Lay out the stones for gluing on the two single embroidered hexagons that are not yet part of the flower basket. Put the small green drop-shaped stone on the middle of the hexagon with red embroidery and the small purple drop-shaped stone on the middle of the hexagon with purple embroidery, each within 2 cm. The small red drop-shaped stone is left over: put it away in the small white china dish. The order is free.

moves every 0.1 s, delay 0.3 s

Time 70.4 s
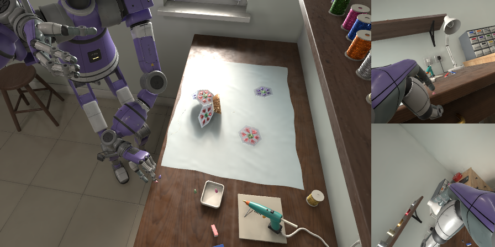C551 R448570360599510493493498400096t515488623i521606624m504606625r487607622e345601356 L465709354548566442431569521022t515479624i515428626m507457575r490460566e467667443

L507499499500505500500
L509499499500506500500
L507500499500505500500
L505502499499503500500
L502504499
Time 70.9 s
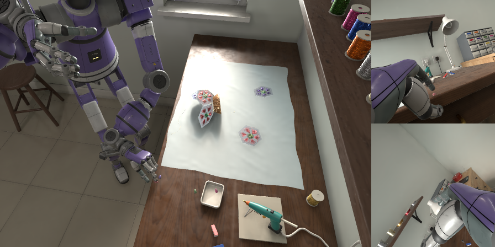C551 R448570360599510493493498400096t515488623i521606624m504606625r487607622e345601356 L467709353545566440432569525021t515479624i515428626m507457575r490460566e471667444

L500505500
L499504500
L499503500
L499502500
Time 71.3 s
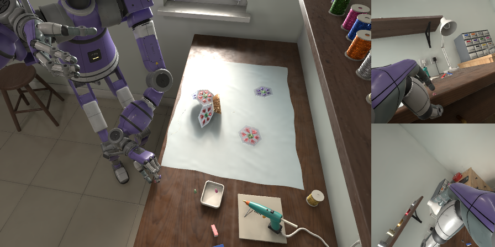C551 R448570360599510493493498400096t515488623i521606624m504606625r487607622e345601356 L469710353543565438433569526021t515479624i515428626m507457575r490460566e472667445

L499502500
Lt500498500
Lt500495499i500506499m500500499
L500500501t500493499i500509499m500500497r500500498
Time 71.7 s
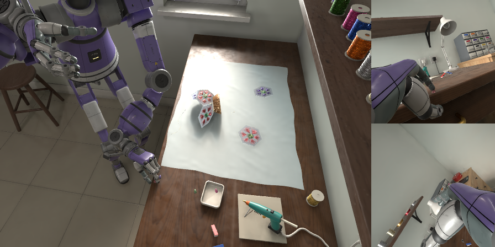C551 R448570360599510493493498400096t515488623i521606624m504606625r487607622e345601356 L468711353543565438433569526022t515479624i515427626m507457575r490460566e471667445

L499499501
Lt501496500i501508499m500500498r500499498
L499500500t501496500i501507499m500500499r500499498
L498500501t500497500i501507499m500500499
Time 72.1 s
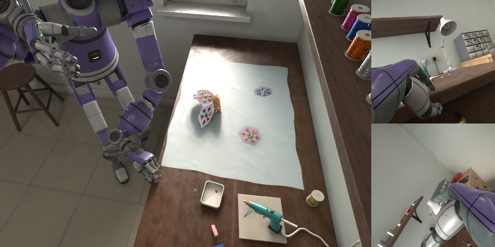C551 R448570360599510493493498400096t515488623i521606624m504606625r487607622e345601356 L468710353543565438433569526014t515472623i515431625m507457572r490460564e471667445

L498499501t500497499i501507498
Lt500497499i500507498
L499500500i500506499
L499500500
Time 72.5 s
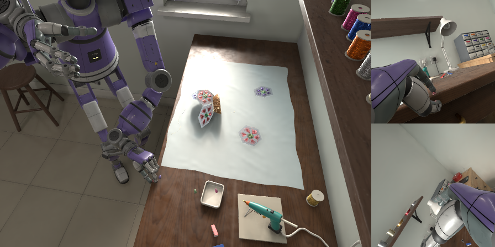C551 R448570360599510493493498400096t515488623i521606624m504606625r487607622e345601356 L468710353543565438433569526009t516469623i516434625m507457571r490459563e471667445

L499499500
Lt500499500i501505499
L501499500
Lt499498500i500504499
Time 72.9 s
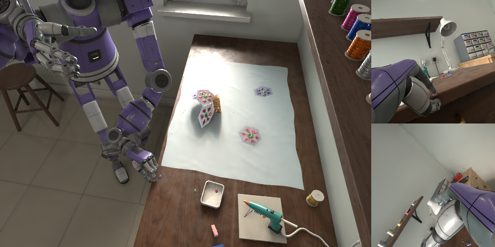C551 R448570360599510493493498400096t515488623i521606624m504606625r487607622e345601356 L467710353543565438433569526005t516467623i516437625m507457571r490459562e471667445

Lt500499500
Lt500499500i500503499
Lt500499500
hold
Li500503500
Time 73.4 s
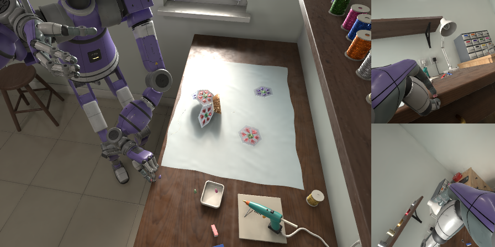C551 R448570360599510493493498400096t515488623i521606624m504606625r487607622e345601356 L467709353543565438433569526001t516464623i516440624m507457571r490459562e472667445

Lr500500501
Lt500499500
Lt500498500i501504499
Lm500500499r500500499
L501500500501501500500m500499498r500500498
L501499500i500504499r500500497
L501498499t500497500i500505499m500500497
L501498499t500496499i500506499m500500497r500499497
L501498500t500494498i501506498m500500497
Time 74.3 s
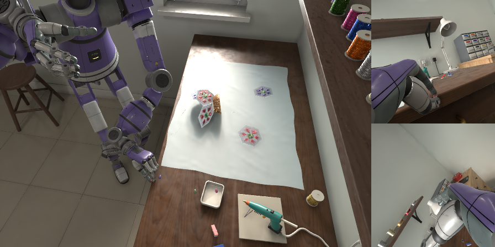C551 R448570360599510493493498400096t515488623i521606624m504606625r487607622e345601356 L467709353543566438433569527000t516463623i516441624m507456569r490459562e473667445

L501497500t500493498i501506498m500500497r500499497
L501497500t500493498m500499498
L501496500m500499498r500499498e504497498
L501496500t500493498
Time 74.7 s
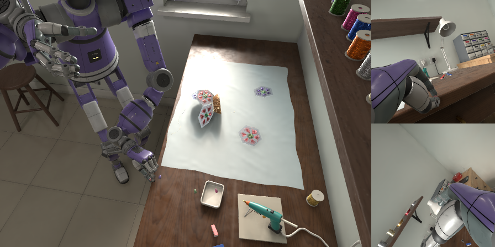C551 R448570360599510493493498400096t515488623i521606624m504606625r487607622e345601356 L467708353543566438433569527000t516462623i516445624m507456566r490458559e473667445

L501496500
L500497500
L500496500t500492497m500500499
L501495499
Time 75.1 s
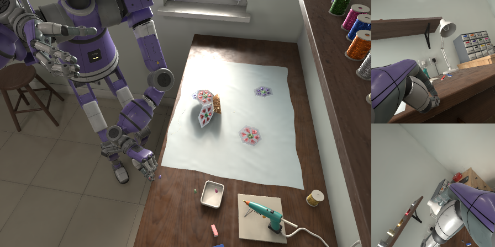C551 R448570360599510493493498400096t515488623i521606624m504606625r487607622e345601356 L467707353543566438433569527000t516461623i517447623m507455563r490457556e474666445

L502494499t500495498i500502500
L505494498t500499500i500500501
L509494496t500501501m500501502r500501501
L514495494m500501503r500501502
